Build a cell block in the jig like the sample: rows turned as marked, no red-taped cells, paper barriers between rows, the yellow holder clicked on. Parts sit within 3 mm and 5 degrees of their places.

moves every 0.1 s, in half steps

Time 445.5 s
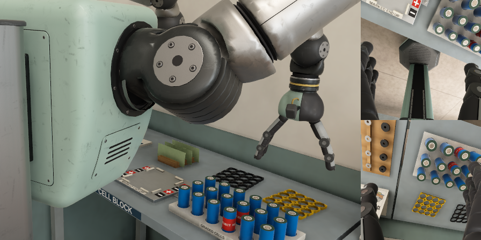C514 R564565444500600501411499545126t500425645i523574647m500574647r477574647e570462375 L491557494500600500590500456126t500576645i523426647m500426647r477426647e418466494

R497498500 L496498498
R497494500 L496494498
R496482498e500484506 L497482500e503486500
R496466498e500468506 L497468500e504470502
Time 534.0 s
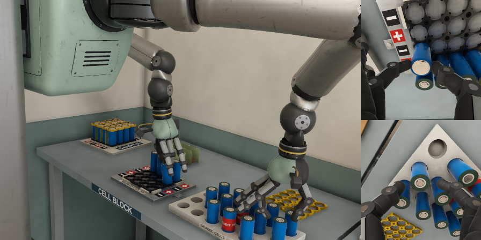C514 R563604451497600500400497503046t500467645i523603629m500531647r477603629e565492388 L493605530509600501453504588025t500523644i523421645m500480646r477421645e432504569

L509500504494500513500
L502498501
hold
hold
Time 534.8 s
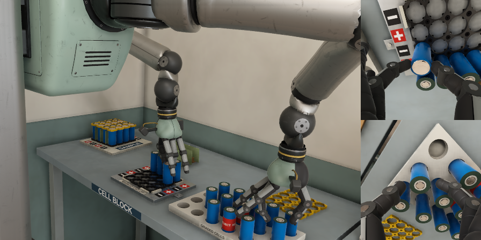C514 R563606451496600500400496503041t500470645i523603629m500529647r477603629e566493389 L494605530506600499453503588027t500523644i523421645m500479647r477421645e435503568

R496506499t500506500m500495500e503500514 L497496498m500499500
R496502499t500506500m500495500e503498514 L497490498t500501500
Rt500506500m500495500 L496484499m500500499
Rt500501500m500495500 L496468499t500503500m500498499
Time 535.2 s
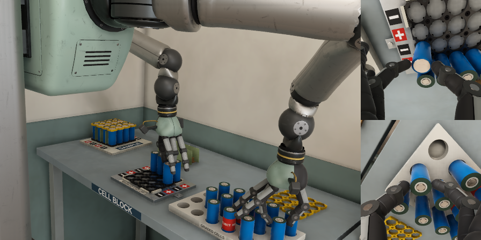C514 R563607451497600500400497503030t500475645i523603629m500523647r477603629e566492390 L494603530506600499452503588029t500525644i523421645m500478647r477421645e435502568

Rm500495500 L494456501498500499500t500507500i500492496m500493500r500492496
Rt500506498m500493498 L492454505494502491500t500508500i500486492m500491500r500486492
Rt500516495i500497502m500480493r500495504 L485458509489506481500i500486492r500486492e432482532
Rt500522492i500493506m500473488r500494505 L478466512485508476500i500488492r500488492e407486537
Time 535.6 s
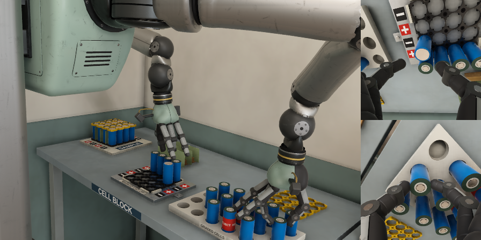C514 R563607451496600501400496503027t500476645i523602630m500521646r477602630e566492390 L493594531513599495455511589043t500531644i523410639m500470647r477410639e426498572

Ri500491507m500473488r500494505 L477472514483508475500i500490493r500490493
R497494501t500521492i500493505m500471487r500494505 L477476514483508475500
R498488499i500495503m500470486r500494505 L477480514483508475500i500494495r500494495
R498466499i500499501r500493505 L475484512483510475500
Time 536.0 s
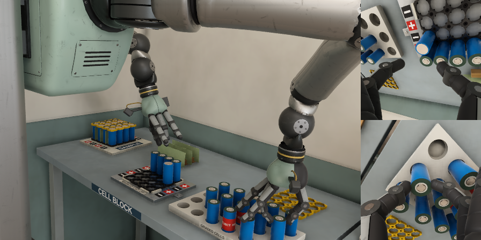C514 R563605451497600500400497503025t500478645i523587641m500521646r477594637e566492389 L488589534532592479466532588047t500533644i523400632m500469647r477401632e404498578

R497442501t500521491i500501499m500469485r500493504 L475488512484510473500i500496496r500496496
R496416502t500522491m500468484r500494504 L475488513484508473500i500498498
R492402505t500524490m500465482r500493504 L474488514483508475500i500498498
R472410525t500526489m500462480r500493504e502468511 L475490513483508475500
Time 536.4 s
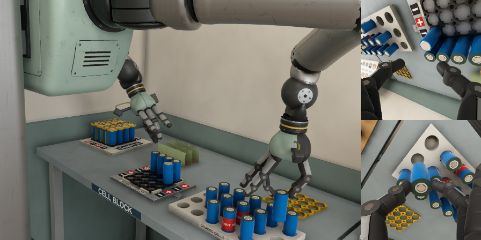C514 R562587452497600501400497503025t500478645i523584643m500521646r477585642e564487384 L484586536548581466480548585047t500533644i523400631m500469647r477401632e383501577

R451430547499500502500r500496502e513470542 L477490514483508475500r500498498
R435458563502500504500r500497501e516482560 L479490515483508475500i500497497
R426480569506500509500r500497501e515490562 L479492515483508475500
R427490565515500517500e508498532 L478490512483508475500r500497498
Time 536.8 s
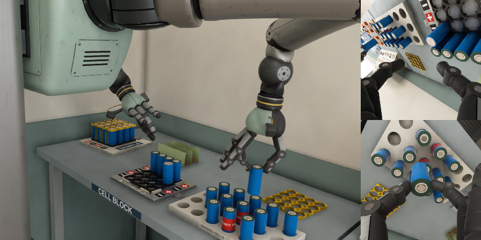C514 R547579466492600504400492503025t500478644i523584643m500521646r477580644e567483394 L479584539559565453495561579047t500533644i523400631m500469647r477402633e369502574

R434490557524500522500r500497501 L478490512484508473500
R442490548529500526500 L477490509486508474500r500496496
R450490544529500526500 L480488509485508476500r500497497
R454492542529500526500 L480490509483508475500
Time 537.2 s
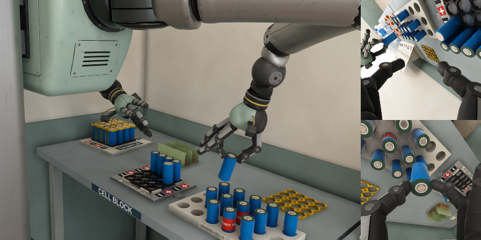C514 R536577477476595521403476500025t500478644i523584643m500521646r477578645e567486392 L476581541566549443511569572047t500533644i523400631m500469647r477399630e362504571

R456494543529502526500 L480492513483508475500
R457494541529502526500 L479490515483508475500
R458494539530500527500 L478488512483508475500
R459496538530500527500 L476488511483508475500
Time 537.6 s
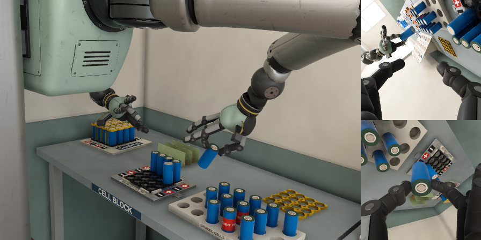C514 R524576488457580542411456492025t500478644i523584643m500521646r477578645e565491387 L470578544570525433531574560047t500533644i523400631m500469647r477398629e360507569

R461496534529502526500 L477486509485508476500
R460496536529502526500 L478484507485508476500
R459496538529500526500e500524507 L482484502486508477500
R459496538529500526500e502526516 L495488492487506480500
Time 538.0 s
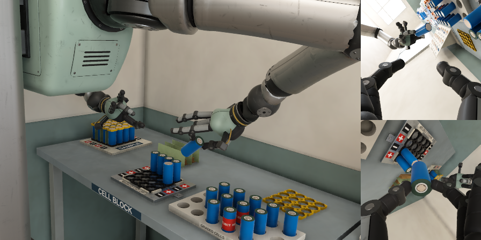C514 R515575497443560556421442481025t500478644i523584643m500521646r477578645e565496387 L467575546568506427547573550047t500533644i523400631m500469647r477398629e361512568

R460496536530500524500 L509492482489504483500
R457496537529502526500 L514496478493502488500
R454496537529502526500 L517496478
R452498541529500526500 L510498485
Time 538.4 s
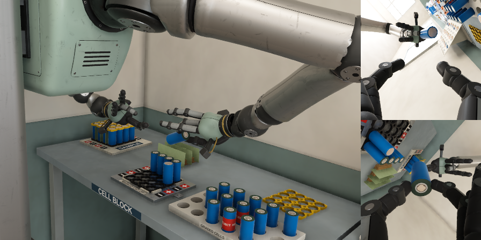C514 R505574506434535566433433468025t500478644i523584643m500521646r477578645e565505392 L470574542567498426553572546047t500533644i523400631m500469647r477398629e364517568

R450496544529500526500
R448496547527502525500
R444496549527502525500
R446498551525500521500e480568561
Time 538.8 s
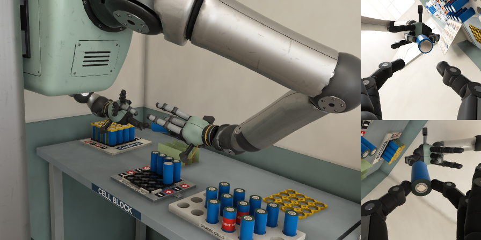C514 R494573517430508571446429454025t500478644i523584643m500521646r477578645e563519402 L470574542567498426553572546047t500533644i523400631m500469647r477398629e364517568

R451500547520500518500e478560560
R459498538512502510500e481544547
R468498527
R484498514502500501500
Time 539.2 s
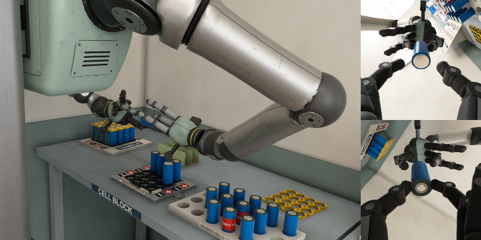C514 R486573525430498571451429449025t500478644i523584643m500521646r477578645e559528412 L470574542567498426553572546047t500533644i523400631m500469647r477398629e364517568

hold
hold
hold
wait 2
L502498497
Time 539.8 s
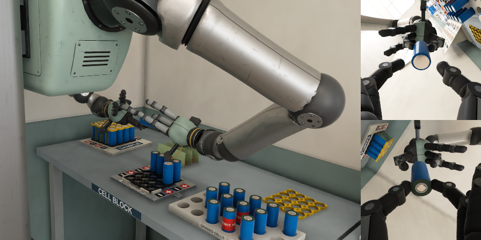C514 R486573526429497571451429449025t500478644i523584643m500521646r477578645e559529413 L470574542567498426553572546047t500533644i523400631m500469647r477398629e364517568

R502498494 L503500495
hold
hold
hold
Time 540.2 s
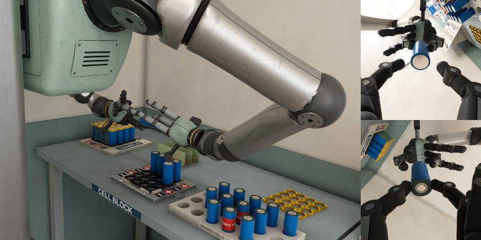C514 R486573525430498571451429449025t500478644i523584643m500521646r477578645e559529413 L470574541567498426553572546047t500533644i523400631m500469647r477398629e364517568

L508498488496502495500t500498500i500498498m500503500
L515498481491502492500t500496500m500505500
L514498483
L507498490t500496500m500505500
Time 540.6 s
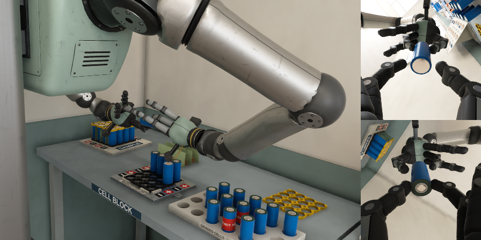C514 R486573525429498571451429449025t500478644i523584643m500521646r477578645e559529413 L473574539566492426556572542040t500530644i523400632m500472647r477398629e366521567

L502498494t500496500m500505500
Lt500496500m500505500
Lt500496500m500505500
Lt500496500m500505500
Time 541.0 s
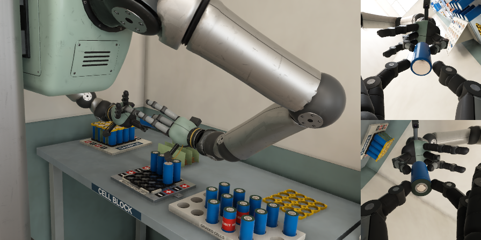C514 R486573525430498571451429449025t500478644i523584643m500521646r477578645e559529413 L473574539566492426556571542030t500525645i523401632m500478647r477398629e366521567

Lt500496501m500501500
Lt500500501m500502499
Lt500491497i500499499m500516494r500503503
Lt500482492i500501501m500531486r500506505
Lt500475489i500505504m500538480
Li500506505r500506505
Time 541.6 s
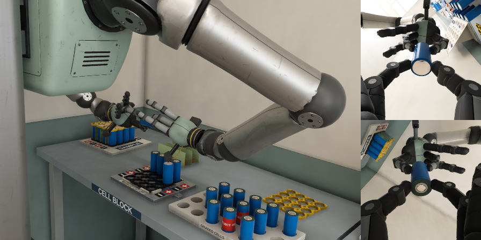C514 R486573525430498571451429449025t500478644i523584643m500521646r477578645e559529413 L473574538566492426556571542026t500524644i523402633m500480646r477401632e366521567

Rt500519493i500504498m500470486 Lt500476489i500506505m500537480r500506505
Rt500507498i500501499m500489497 Lt500478491i500506504m500534483r500507505
R501500496t500499500i500499500m500500501 Lt500484494i500505504m500526489r500507505
R504500493i500499501m500501500 Lt500490497i500503502m500518494r500507504
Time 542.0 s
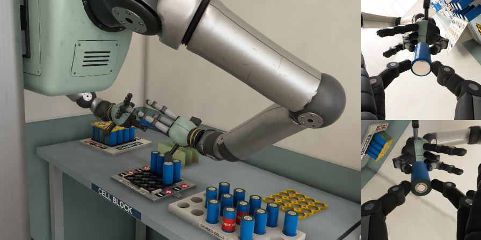C514 R486573525429497571451429449027t500477645i523584643m500522647r477578645e559529413 L473574539566492426556571542026t500523644i523412641m500480646r477409639e366521567

R510498488 Lr500506504
R525500473t500500499m500500499 L504502498508498505500r500505503
R539502458498500496500t500498499i500502499m500503499r500505498 L508504495516496513500r500504502e503470514
R554504447489500488500t500493500i500508495m500507500r500511494 L510504492520496518500
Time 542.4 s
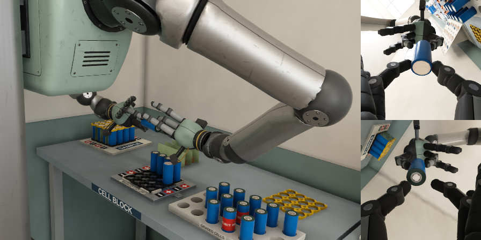C514 R491573520430499571450429450029t500476644i523585643m500523646r477579645e560526407 L474575539568500426552571547027t500524644i523412641m500480646r477416643e366517569

R567506441479500481500t500491500i500512491m500508500r500516491 L512506493524498522500
R566508445475500476500i500509494m500506500r500516490 L509508497527498525500r500503501
R563510450475500476500i500511491r500513491e514432459 L508508495529496526500
R559510457475498476500m500502500r500509493 L505506496529496526500r500503501
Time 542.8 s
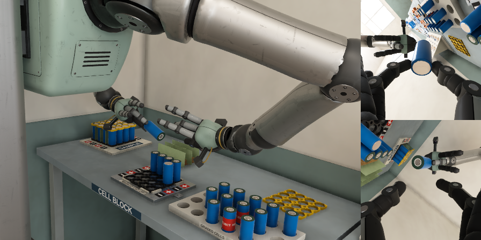C514 R506576508432522570439431462045t500468644i523595636m500531646r477597634e564511395 L476578538567526431538569562027t500524644i523412641m500480646r477419644e365509571

R554510461473498475500i500506495 L507504497528496523500r500503501
R551510462473500475500i500504496r500503497 L508506495528496523500
R549510461473500475500r500502498 L508506495527496525500
R548508462473498475500 L508506495529496526500
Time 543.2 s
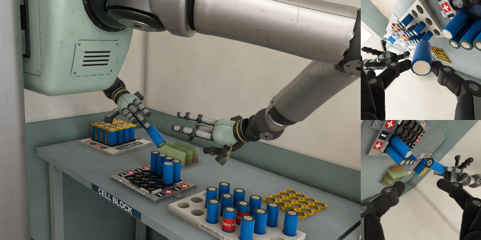C514 R518579500438548562426437475046t500467644i523601630m500531646r477602630e565501389 L478580537562551441524560577027t500524644i523412641m500480646r477422645e366503573

R548508467473498475500 L508506495529498526500
R545508467473500475500 L508506495527498525500
R545508467473500475500 L508506495527496525500
R546508466473500475500e507472512 L506508494527496525500e554480516
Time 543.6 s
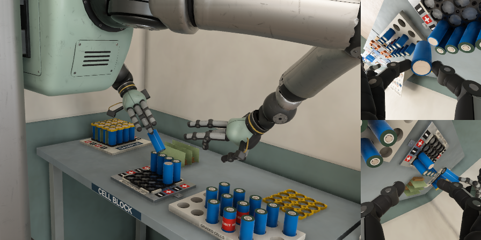C514 R529582492449570550416448487046t500467644i523602629m500531646r477602629e565495387 L480583537552574456511545589027t500524644i523412641m500480646r477422645e373500575

R546510466473500475500e509472520 L504508493527496525500
R546510466474498474500 L506508494527496525500
R543510466473498475500 L506510494527496525500t500487496m500520493
R545510465473500475500 L507512493527496525500
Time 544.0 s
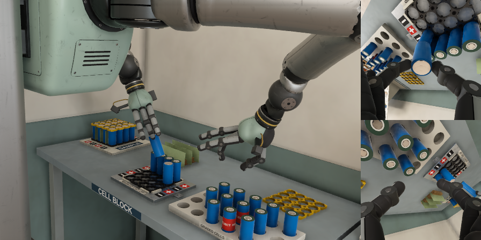C514 R540585484464587534407463495046t500467644i523602629m500531646r477602629e566490390 L481585537537589474502527596026t500524644i523412641m500480646r477422645e388496578

R550512463473500475500 L506514494527496525500
R551512462473500475500 L504516493527496525500t500486495m500522491
R553514458473500475500 L506520494526498522500t500488496m500518493
R557516456473500475500e506484535 L507540497516498513500e574508486
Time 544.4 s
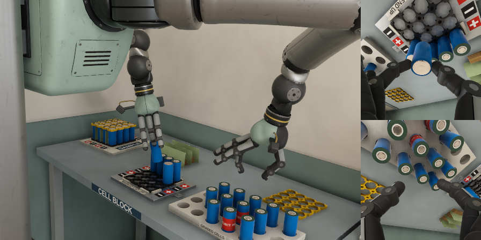C514 R551587477479596518402479501046t500467644i523602629m500531646r477602629e567487396 L482589536523597492497509600026t500524644i523412641m500480646r477422645e409493578

R564516453475500476500e506484530 L508558498
R569518449480498480500e503494514 L504556501t500487496m500520493
R567524448485500486500e499504504 L502542501t500489496m500518493
R552536457493500493500 L501520498
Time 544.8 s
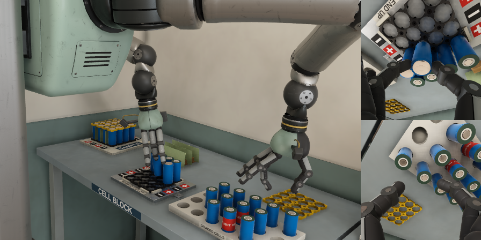C514 R566592466494600502400494503046t500467644i523602629m500531646r477602629e568485398 L484601537519598497495504600026t500524644i523412641m500480647r477422645e415499576

R536548471
R518548483
R504538493
R497518501
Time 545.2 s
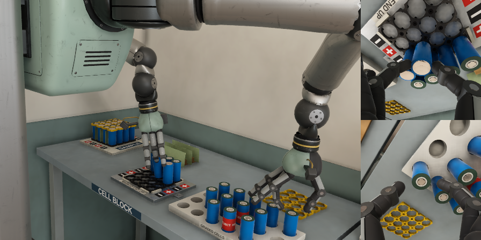C514 R574602460496600500400496503046t500467644i523602629m500531646r477602629e568489398 L484602536519598497496504600027t500524644i523412641m500480646r477422645e415500576

hold
hold
R497498498
hold
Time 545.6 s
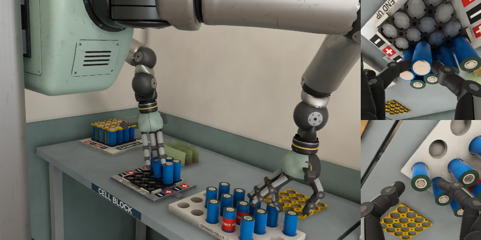C514 R573603460496600500400496503046t500467644i523602629m500531646r477602629e568490398 L484602536519598496496504600027t500524644i523412641m500480646r477422645e415500576

hold
R496498502 L497498501
L496496502
hold
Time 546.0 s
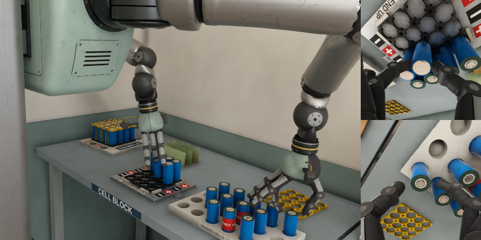C514 R573604460496600500400496503046t500467644i523602629m500531646r477602629e568490399 L484602537519598497495504600027t500524644i523412641m500480646r477422645e415500576

L496498499
hold
hold
L503504499501500498500
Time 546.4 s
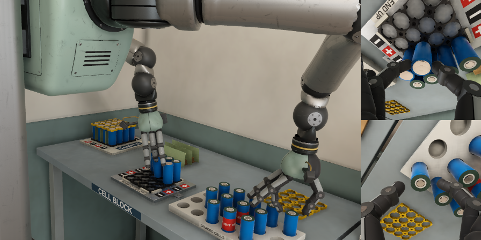C514 R573604460496600500400496503046t500467644i523602629m500531646r477602629e568490399 L484602537519598496496504600027t500524644i523412641m500480646r477422645e414500576

L508508498501500496500
L506508499
L498506499
L494502498
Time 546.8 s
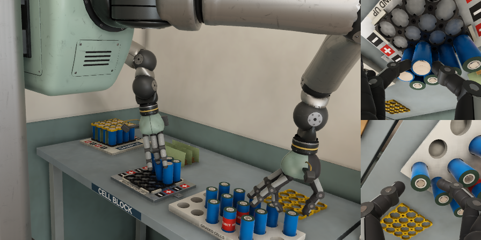C514 R573604460496600500400496503046t500467644i523602629m500531646r477602629e568490399 L486604536521598497496504600027t500524644i523412641m500480646r477422645e415501576

L491500499
L497500498499500504500
L502500497502500511500
L509498497504500517500
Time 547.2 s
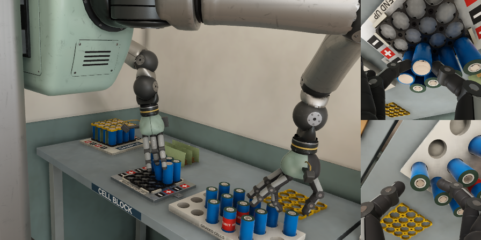C514 R573603461496600500400496503046t500467644i523602629m500531646r477602629e568490399 L485605536517599497495504600027t500524644i523412641m500480646r477422645e418501575

L515498495505500518500
L509498497504498512500
hold
L496498499500500500500
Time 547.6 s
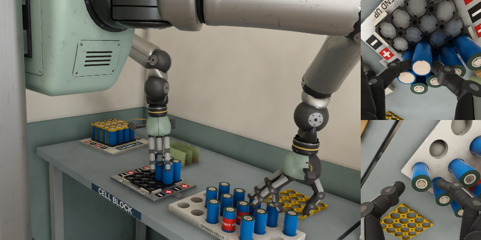C514 R574604460496600500400496503046t500467644i523602629m500531646r477602629e568490399 L488605536508600500494501600027t500524644i523412641m500480646r477422645e426500572

hold
Rt500501500m500499500 Lt500491498m500514496
R496506499t500504500m500495500 Lt500497499m500505499
R494512501498500499500 L498498496t500501500m500499500
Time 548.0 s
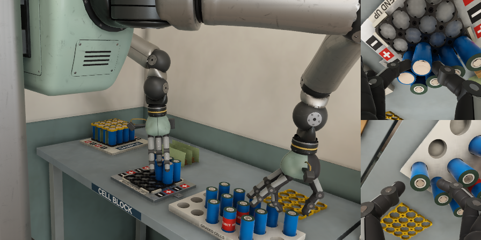C514 R573604461496600500400496503045t500468644i523602629m500530646r477602629e568490399 L487605536508600500495501600027t500524644i523412641m500479647r477422645e426501572

R494510501t500504500m500495500 L498496496
R494506501t500504500m500495500 Lt500501500
Rt500504500m500495500 L496490499t500501500m500500499
Rt500504500m500495500 L497484498t500503500m500497500
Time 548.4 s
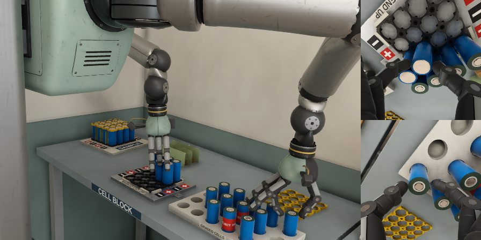C514 R573606461497600500400497503034t500472644i523602629m500524646r477602629e568491400 L487604535508600500495501600030t500526644i523412641m500478647r477422645e426500572

Rt500504500m500495500 L498470499t500507500i500495497m500492500r500492496
Rt500504500m500495500 L496458499498500499500t500508500i500492494m500491500r500486492
Ri500500501m500494498 L492458505493500493500t500506500r500486492
Rt500513496i500498502m500480492r500497503 L487464506484502485500t500503500r500487492
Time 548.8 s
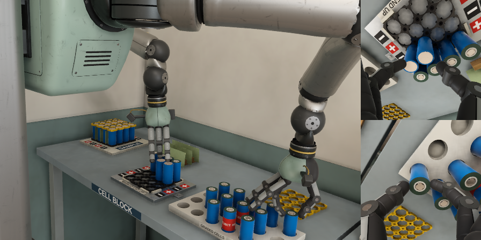C514 R573606461496600500400496503029t500474645i523602629m500521647r477602629e568491400 L487598535509600498495502600043t500532645i523408638m500471647r477413640e423496574

Rt500522491i500494505m500467483r500494505 L483468508479502481500i500490492r500490493
Rt500525489i500494505m500464481r500494505 L482474510479502481500r500492494
R498494499t500526489i500494505m500464481r500494505 L483476511478502479500r500493495
R498490499i500494505r500494505 L483480508478502479500e412504507
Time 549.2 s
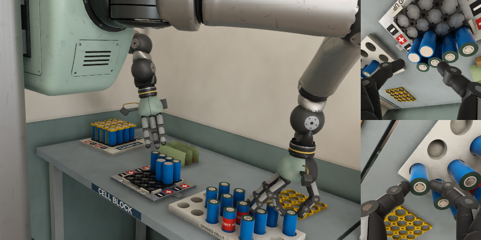C514 R572606461497600500400497503025t500476644i523597634m500519646r477597634e568491400 L484591537525595481498520598047t500533645i523399631m500469647r477400631e403497578

R498466499i500493505r500493505 L482482510478502479500i500498498e418504502
R497440501t500520493i500493505m500471487r500493505 L482484510478504479500
R496414502t500513496i500493504m500480492r500493504 L479486510478504479500
R491402506t500514496i500493504m500479492r500493504e498458482 L479488510478502479500i500498498
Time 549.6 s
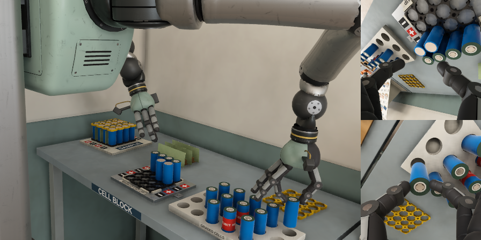C514 R572597461497600500400497503025t500476644i523590639m500519646r477590639e568486396 L482587538537587467504534594047t500533645i523399631m500469647r477398629e385498578

R470410521t500517495i500493504m500475490r500494503 L481488511480502480500
R444432538500500500500t500520493i500493504m500472487r500494503 L482490510480502480500
R425458554502500504500t500522491i500494503m500468484r500495503 L482490510478502479500
R416480560507500507500t500524490m500465482r500495502 L481490511477502480500
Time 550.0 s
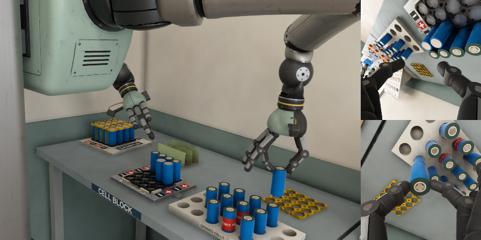C514 R562579469496600501400496503025t500476644i523581644m500519646r477582644e568480399 L478584541550572452513549586047t500533645i523399631m500469647r477398629e372500575

R419490555515500514500t500525489m500463480e504500519 L482490510477502480500
R428492549524500522500i500498501e499508494 L483488508478502479500
R434492543528500527500r500499500 L482488505480502480500
R442492538528500527500 L483488504480502480500
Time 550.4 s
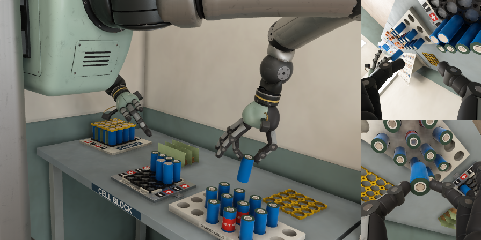C514 R547578479485598513401484502025t500477644i523579645m500519646r477578645e568482400 L474582543558557441521559578047t500533645i523399631m500469647r477398629e365503573

R446492536530500527500 L484488506478502479500
R448494536530500527500 L483490508478502479500
R449494534529500526500 L482490510478502479500
R452494533529502526500 L480488509478502479500
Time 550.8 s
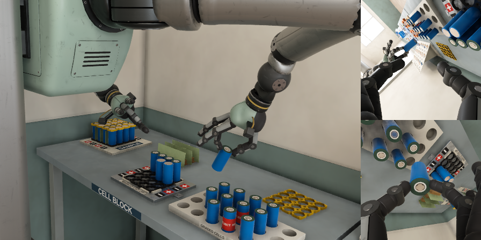C514 R533576489463586535407463495025t500477644i523578645m500519646r477577645e567488393 L471579545565534432534567566047t500533645i523399631m500469647r477398629e362506571

R453494532529502526500 L481486507480502480500
R454496530529500526500 L483484504479502481500
R454496530529500526500e498524496 L489484495479502481500
R454496530529500526500 L497484491481502481500
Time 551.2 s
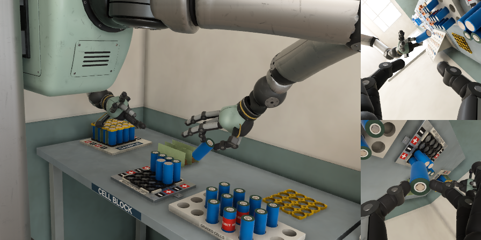C514 R522575497448569551416447486025t500477644i523578645m500519646r477577645e566494390 L467575546567513427545571554047t500533645i523399631m500469647r477398629e361511569

R452496531530500527500 L505490484482502484500
R452498531529502526500 L510494480487500487500
R450498532529502526500 L513498480491500492500
R449496534529500526500 L515498481
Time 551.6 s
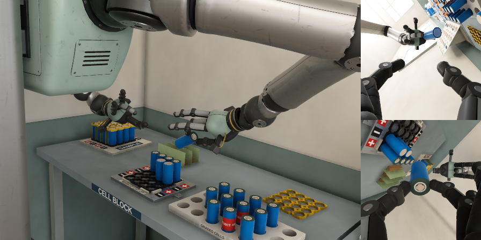C514 R511574505437545563428436474025t500477644i523578645m500519646r477577645e565502392 L469574542567499426553572546047t500533645i523399631m500469647r477398629e363517568

R447498534529500526500 L508498488498500499500
R443498537529502526500
R439498539529502526500e490564548
R438496543527500525500
